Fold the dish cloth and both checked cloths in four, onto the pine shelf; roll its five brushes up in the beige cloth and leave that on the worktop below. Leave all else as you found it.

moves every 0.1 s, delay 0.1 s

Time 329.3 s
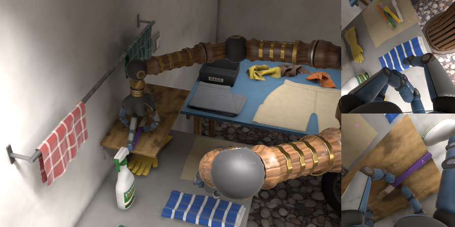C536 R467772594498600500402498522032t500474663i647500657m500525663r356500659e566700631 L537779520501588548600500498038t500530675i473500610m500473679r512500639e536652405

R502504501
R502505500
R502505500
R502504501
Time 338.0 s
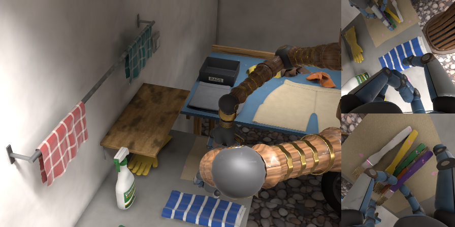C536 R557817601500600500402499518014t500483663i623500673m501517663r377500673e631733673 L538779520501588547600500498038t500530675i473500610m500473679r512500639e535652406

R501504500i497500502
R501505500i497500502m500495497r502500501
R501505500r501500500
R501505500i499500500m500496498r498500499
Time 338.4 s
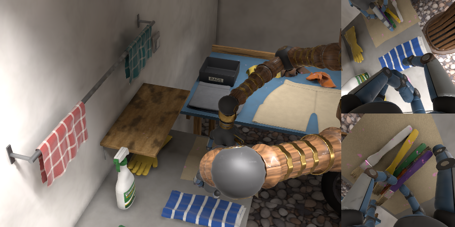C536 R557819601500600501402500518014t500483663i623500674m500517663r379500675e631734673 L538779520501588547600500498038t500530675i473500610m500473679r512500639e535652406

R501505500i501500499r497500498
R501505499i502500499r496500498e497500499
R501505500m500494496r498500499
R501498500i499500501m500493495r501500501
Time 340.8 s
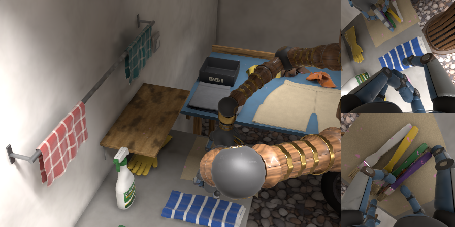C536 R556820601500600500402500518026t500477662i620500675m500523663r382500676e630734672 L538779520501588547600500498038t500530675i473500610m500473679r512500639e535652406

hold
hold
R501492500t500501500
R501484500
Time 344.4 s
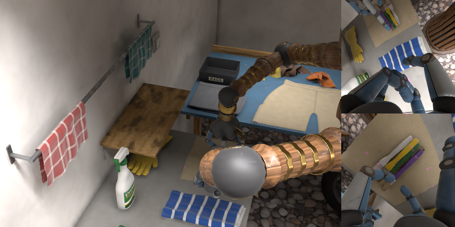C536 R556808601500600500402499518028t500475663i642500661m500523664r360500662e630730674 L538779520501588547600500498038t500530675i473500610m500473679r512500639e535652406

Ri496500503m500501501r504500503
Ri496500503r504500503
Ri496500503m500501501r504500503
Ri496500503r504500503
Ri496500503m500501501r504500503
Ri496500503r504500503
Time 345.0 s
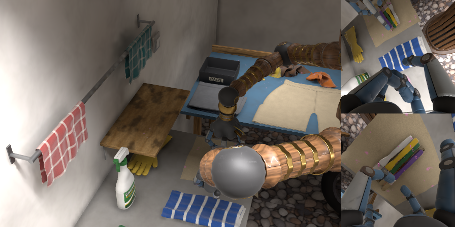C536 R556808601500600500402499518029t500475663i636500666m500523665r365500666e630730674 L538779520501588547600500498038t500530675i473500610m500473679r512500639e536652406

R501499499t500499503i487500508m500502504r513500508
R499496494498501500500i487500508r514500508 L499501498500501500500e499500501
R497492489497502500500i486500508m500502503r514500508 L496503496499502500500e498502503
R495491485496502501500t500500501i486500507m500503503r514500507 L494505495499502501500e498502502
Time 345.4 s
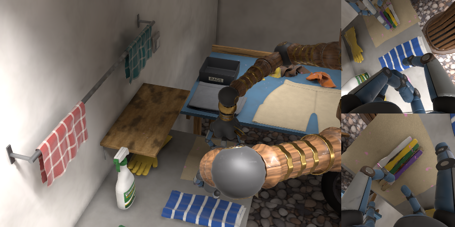C536 R556807600500600499402500519032t500474666i625500673m500525668r376500673e629730674 L537779520501588547600500498038t500530675i473500610m500473679r512500639e536652405

R494490482496502501500i486500506m500504504r514500506 L493507495499503501500e497503503
R493490479495503501500i486500506r514500506 L493508495498503500500e497508500
R493490478494503502500i485500505m500504503r515500505 L492509494498504500500e498514496
R492491476494504502500i485500505m500504503r515500505 L492510495498504500500e499521492
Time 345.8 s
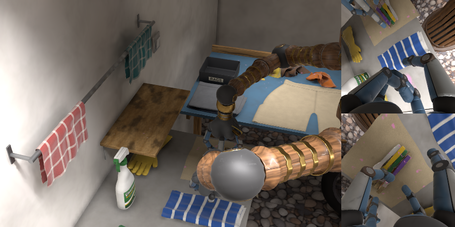C536 R552803592498600493403500523035t500474667i609500680m500529672r392500681e626732672 L534783518503589545600500494038t500530675i473500610m500473679r512500639e535654405

R492492474493504502500i485500504m500504503r515500504 L493511495498504501500e499522493
R491494473493504502500i485500503m500503503r515500503 L493513496498504501500e496516500
R491495472493504502500t500500501i485500503m500503503r515500503 L494513498498504501500e493509507
R491498471493503502500t500497504i485500502m500503503r515500502 L495514501497505501500
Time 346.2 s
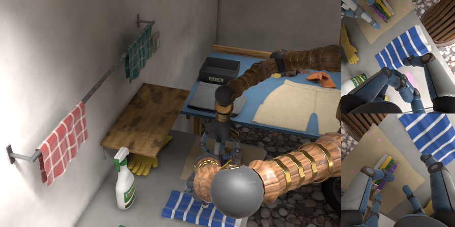C536 R548800580495598483404500529039t500475667i592500686m500533675r409500686e623737668 L530788516505590543599501487038t500530675i473500610m500473679r512500639e535662402

R491500472494502502500t500492509i485500502m500503503r514500501 L496515502497505500500
R491502472495501502500t500494507i485500501 L496516502498504500500
R490504472496501502500t500493506i485500500r508500500e486509485 L497516502498504501500
R491507472497500501500t500495504i485500500r507500499e485508485 L498516502498505501500
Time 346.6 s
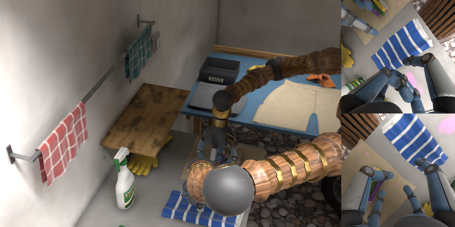C536 R544800569492597476405501532048t500469673i576500688m500537679r424500688e618743662 L528794516508592539598500481038t500530675i473500610m500473679r512500639e531666407

R492509474497500501500i485500499r506500499e487509484 L498517502498504501500
R493511476497500502500i485500499r505500499e490510485 L500517503498504501500
R494511478497500502500i485500498r505500499 L500515504498504501500
R495511480i485500498r505500499 L501513504498503500500
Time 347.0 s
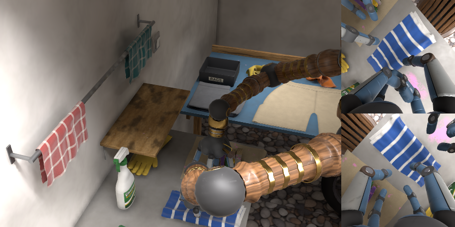C536 R538804555491595471405501532055t500463679i556500687m500537679r433500687e612746655 L526803517510593536596501473038t500530675i473500610m500473679r512500639e528671411

R495511482498500501500i485500497r505500499 L501512504498503500500
R496510485498500501500i486500496r505500499 L501511504498502501500
R497508489498500501500i486500496r504500498 L502509504499502501500e497515504
R499504494i486500495r504500498 L502505502
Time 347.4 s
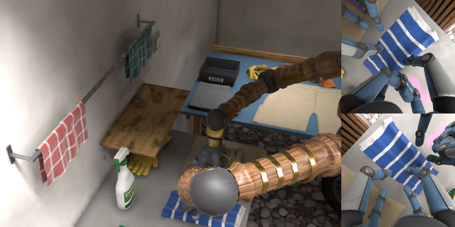C536 R535809547490594468405501532055t500463679i539500684m500537679r439500686e609751649 L526809518511594533595500469038t500530675i473500610m500473679r512500639e525676416

R501501498i486500495r504500498
Ri486500494r505500498
Ri487500494r505500498
Ri487500493r505500498 L501499501
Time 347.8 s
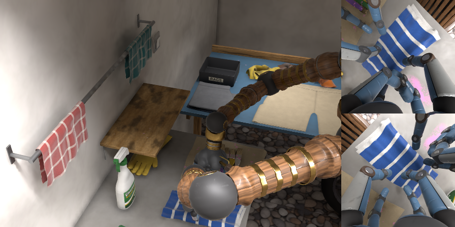C536 R535811545490594467405501532055t500463679i525500679m500537679r443500683e609752648 L526811519511594533595500468038t500530675i473500610m500473679r512500639e525678415

Ri487500493r505500498
R501499501i488500492r504500498 L501499501
Ri488500492r504500498 L501499502
Ri489500491r503500498
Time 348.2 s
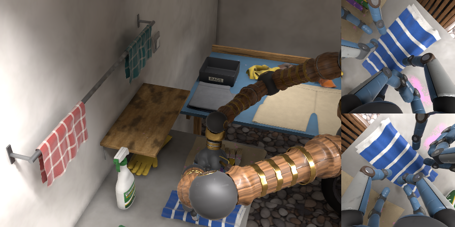C536 R535811545490594467405501532055t500463679i509500671m500537679r449500681e609752648 L526811519511594533595500468038t500530675i473500610m500473679r512500639e525678415

Ri489500491
Ri489500491
Ri490500490
Ri490500490r506500501
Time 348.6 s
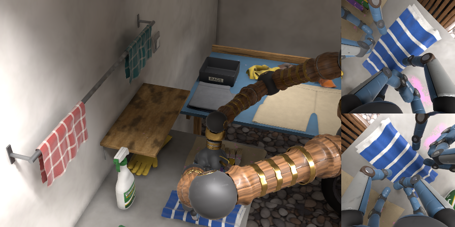C536 R535810545490594467405501532055t500463679i496500661m500537679r453500679e609752648 L526810519511594533595500468038t500530675i473500610m500473679r512500639e525678416

Ri491500490
Ri491500489r513500496
Ri492500489r513500495
Ri492500489r513500495
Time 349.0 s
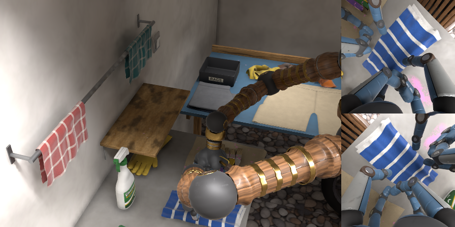C536 R535810545490594467405501532055t500463679i483500648m500537679r459500679e609752648 L526811519511594533595500468038t500530675i473500610m500473679r512500639e525678416

Ri493500489r513500494
Ri494500490r512500494
Ri497500492r512500494
Ri498500494r512500493
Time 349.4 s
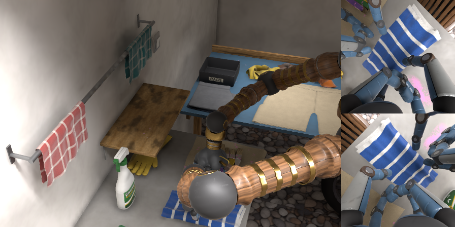C536 R535810545490594467405501532054t500463679i474500635m500537679r475500672e609752648 L526811519511594533595500468038t500530675i473500610m500473679r512500639e525678416

Ri499500495r511500493
Ri500500495r511500492
Ri500500495r511500492
Ri500500496r510500492
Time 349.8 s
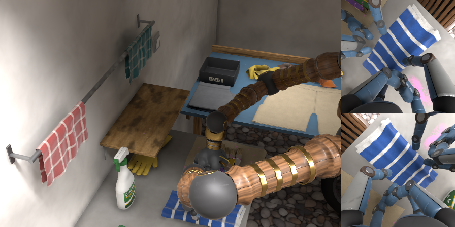C536 R535810545490594467405501532054t500463679i473500629m500537679r487500665e609752648 L526811519511594533595500468038t500530675i473500610m500473679r512500639e525678416

Ri500500495r510500491 Lt500503500m500494499
Ri500500495r509500491
Rr509500491 Lm500494499
Ri501500496r509500490 Lm500494500
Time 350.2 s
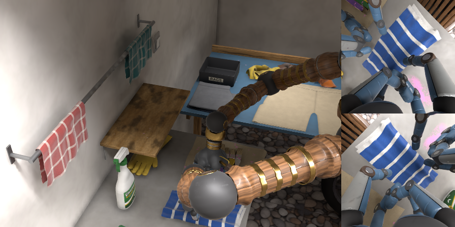C536 R535810545490594467405501532054t500463679i473500622m500537679r501500653e609752648 L526811519511594533595500468043t500532675i473500610m500469678r512500639e525678416

Ri501500496r508500490 Lm500495501
Ri501500496r508500490
Ri501500497r508500490
Rr507500490
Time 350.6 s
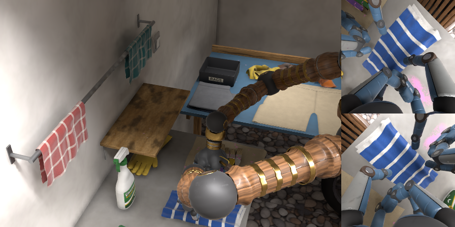C536 R535810545490594467405501532054t500463679i473500616m500537679r507500647e609752648 L526811519511594533595500468049t500533675i473500610m500464678r512500639e525678416

Rr507500490
Rr507500489
Rr507500489
Rt500503498r507500489
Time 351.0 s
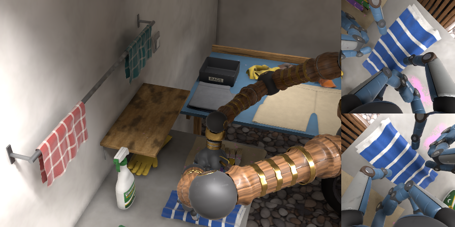C536 R535810545490594467405501532055t500463679i473500611m500537679r512500641e609752648 L526811519511594533595500468050t500533675i473500610m500463679r512500639e525678416

Rt500504497
Rt500504497
L502499500
Rt500501499i501500503r506500489
hold
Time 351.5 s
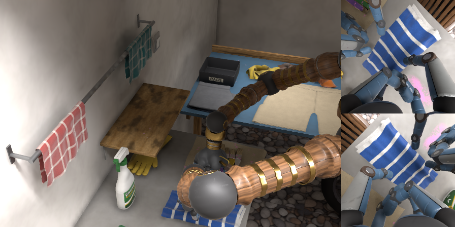C536 R535810545490594467405501532050t500468676i473500610m500537679r513500640e609752648 L526810519511594533595500468050t500533675i473500610m500463679r512500639e525678415

L502500500
hold
hold
R502507501500501502500 L502506500500499501500
R503514501501501503500 L502513499500499502500
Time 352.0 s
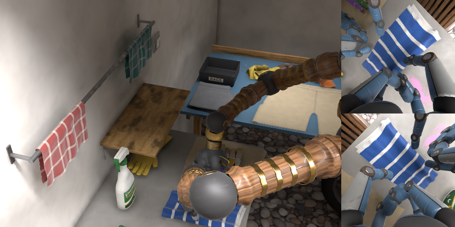C536 R535810545490594467405501532050t500468675i473500610m500537679r513500640e609752648 L526811519511594533595500468050t500533675i473500610m500463679r512500639e525679415

R503516501501501503500e506505499 L502516499501499502500e503524494
R503516501501501503500e506504500 L501516499501499503500e507531488
R503516501501501503500 L502516498e506528491
R503514500501501503500 L502514498500499502500e503519497
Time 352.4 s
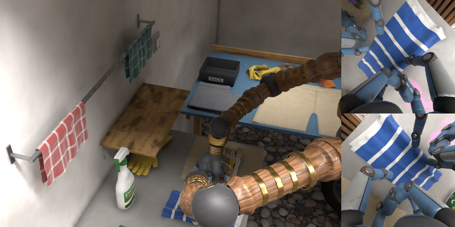C536 R535817546485594469406496534050t500468675i473500610m500537679r513500640e612754648 L526818518508594534595503469050t500533675i473500610m500463679r512500639e527688412

R502508501 L501508500500499502500
L501502501
hold
hold
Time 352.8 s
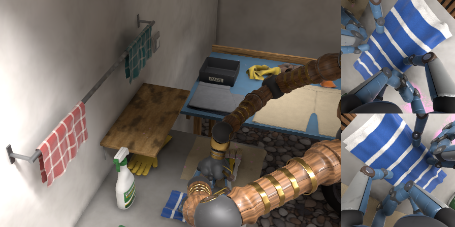C536 R536822546482594470406493534050t500468675i473500610m500537679r513500640e614756648 L526822518506594534595505470050t500533675i473500610m500463679r512500639e528693411

hold
R501500500 L501500501
R501501500 L501501501
R501502500 L502502502
R501502500 L502502502
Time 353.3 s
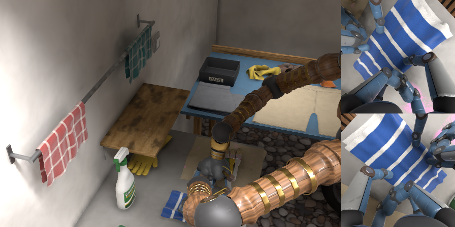C536 R536822546482594470406493534050t500468675i473500610m500537679r513500640e614756647 L526822518505594534595505470050t500533675i473500610m500463679r512500639e528693411

R501502500 L502503501
Rt500502498m501500499 L502502501t500500501
R501502500t500503497 Lt500498499m500498501
Rm501500499
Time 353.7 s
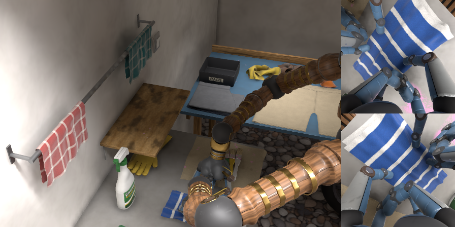C536 R536822546482594470406493534049t500468675i473500610m500537679r513500640e614757647 L526822518505594534595506470049t500532674i473500610m500463678r512500639e528694411

R501501500t500502497 Lt500498499m500498502
R501501499t500499499m499501501 L502502501t500501500m499497502
Rt500498499m498502502 Lt500502501
Rt500498499 Lt500502502m498495503
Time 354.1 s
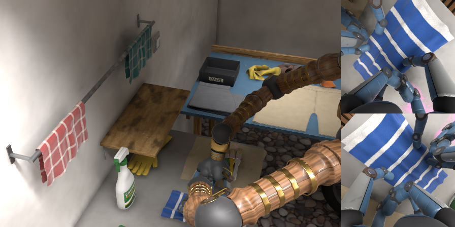C536 R535823546482594470406493534045t500471671i473500610m501536678r513500640e614757647 L526822518505594534595506470046t500530673i473500610m500464678r512500639e528694411

Rm497502502 Lm498494503
Rt500501498m497502502
R501502501t500515496m498502502 Lm498493502
Rt500508504m499494501 Lm498492502
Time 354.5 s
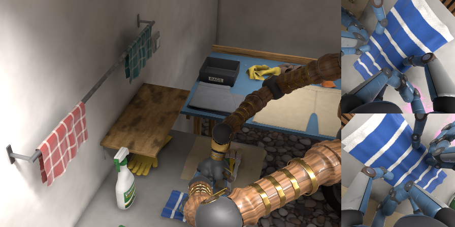C536 R535822545482594470406493534047t500470670i473500610m500536679r513500640e614757647 L526822518505594534595506470048t500531675i473500610m500463679r512500639e528694411

Rt500508504m500494501
Rt500509502m499494501 Lm499492503
Rt500512498m498494500
Rt500513497m497494500
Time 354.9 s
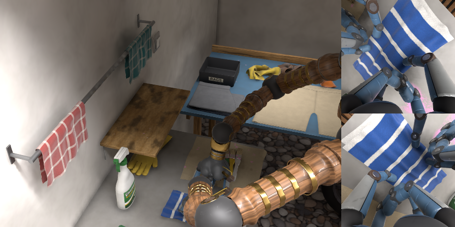C536 R535822546481594470406492535029t500484672i473500610m501533680r513500640e614757647 L526822518505594534595506470049t500530674i473500610m500462679r512500639e528694411

Rt500514496m495494501 Lm499493503
R503503499t500513495m494494500 Lm499494503
Rt500509497m493494500 Lm499495502
Rt500503500m493494500
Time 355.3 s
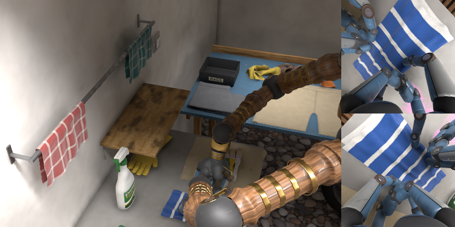C536 R535822546481594470407492535011t500499668i473500610m501530681r513500640e614757647 L526822518505594534595506470049t500530675i473500610m500462679r512500639e528694411

Rm492494500 Lm499496502
Rt500499502m492494500
Rm492494500
Rt500499502m492494500 Lt500492502m499495501
Rm492494500 Lt500495504m500506500
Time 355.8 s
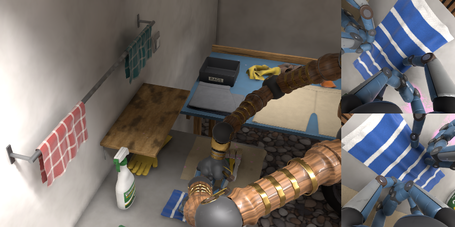C536 R535822546480593470407491534006t500502669i473500610m500527683r513500640e614757647 L526822518505594534595506470049t500530675i473500610m500462679r512500639e528694411

Rt500499502m493494500 Lt500495504m500506501
Rt500498502m493494499 Lt500495503
Rt500498502m494492498 Lt500495503
Rt500498502 Lt500495503m499503500
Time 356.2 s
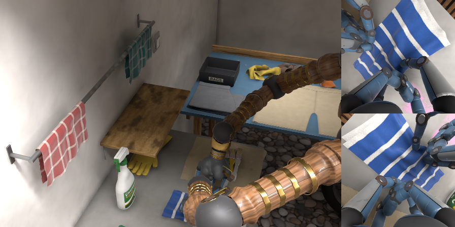C536 R535821546480593470407491535006t500500671i473500610m500526684r513500640e615757647 L526822518506594534595505470033t500520677i473500610m501467680r512500639e528694411

Lt500495502m499503500
Lt500494502m500504500
hold
Rm493493498
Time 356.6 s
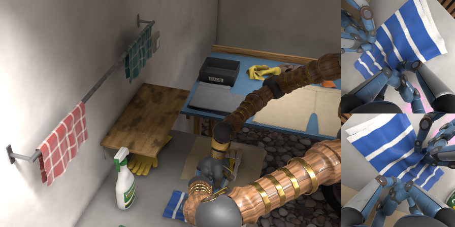C536 R535821546480593470407491535007t500498673i473500610m500525684r513500640e615757647 L526822519506594534595505470020t500509678i473500610m501470680r512500639e528694411

Lt500492494m500502500
Lt500495496m499503500
Lt500497497m499503500
Lt500498497
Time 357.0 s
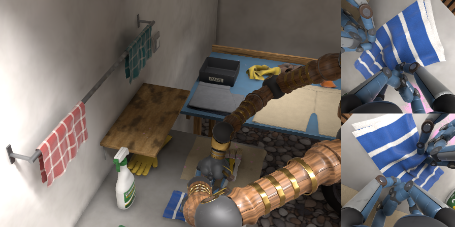C536 R534821546480593470407491535007t500498673i473500610m500524684r513500640e615757647 L526822519505594534595506470009t500502674i473500610m502473679r512500639e528694411

hold
Lt500498498
hold
Lt500501501
Lt500501501
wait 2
Rm494499499r506500498
Rm494503499
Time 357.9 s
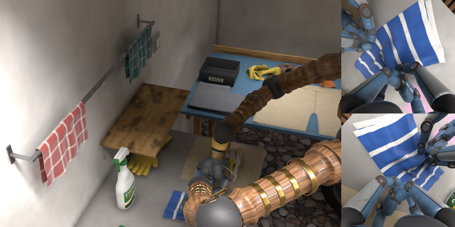C536 R535821546480593470407491535007t500498673i473500610m500525684r513500640e615757647 L526822519504594534595506470008t500501672i473500610m503474679r512500639e528694411

Rm494506500r506500498
Rm494506500r504500500
Rm494507501r504500500
Rr503500501
Rm494504502r502500501
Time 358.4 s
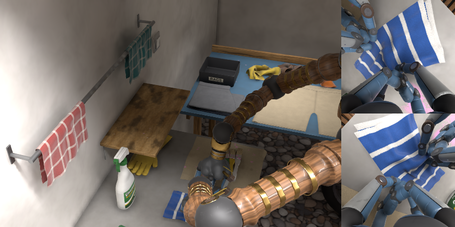C536 R535822546480593470407491534011t500498673i474500612m500529682r516500645e615757647 L526822519504594534595506470008t500502672i473500610m503474679r512500639e528694411

Rm494498501r502500502
Rm494494500r501500502
Rm494494500r501500502
Rm494494500r501500502
Rm494494500
Rm494496500
R503505499499499495500m494498500 L502502500
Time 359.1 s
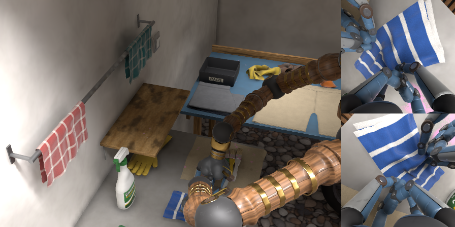C536 R535821546480593470407491535008t500498673i474500612m500526683r515500652e615757647 L526822519505594534595506470008t500502672i473500610m503474679r512500639e528694411

R503504499498498493500m494501500 L501501500
R503503499498498492500m494502500 L500501501
R503503499498498493500m494503499 Lm498502500
R503503499499499495500m495503499 Lm499502500
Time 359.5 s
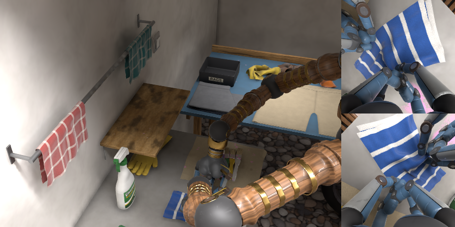C536 R535821546485594469406496533009t500498673i474500612m500527684r515500653e613756647 L526822519505594534595506470007t500502672i473500610m503475679r512500639e528694411

Lm499503500
Rm497501500 Lm499503500
Rm498499501 Lm499504500
Rm499494500
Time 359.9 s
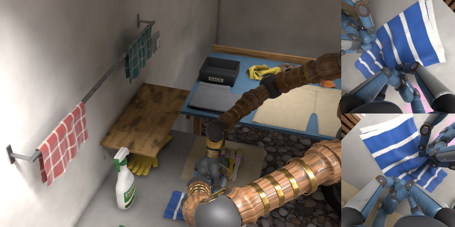C536 R535821545489594467405501532012t500498673i474500612m499530683r515500653e611755647 L525822519505594534595506470005t500502672i473500610m503477679r512500639e528694411

Rt500493502m499499500 Lm499503500
Rt500489503m498502500 Lm499503500
Rt500489503m497506500 Lm500504500
Rt500489503m496506500
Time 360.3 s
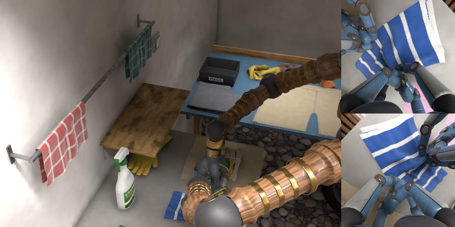C536 R535821546490594467405501532016t500493674i474500612m500528682r514500653e611755647 L525822519505594534595506470002t500502672i473500610m503480679r512500639e528694411

Rt500489502m495506500 Lm499504499
Rt500489502m495508501 Lm499504499
Rt500489501m495510502 Lm499504499
Rt500489501m495510503 Lm499505499
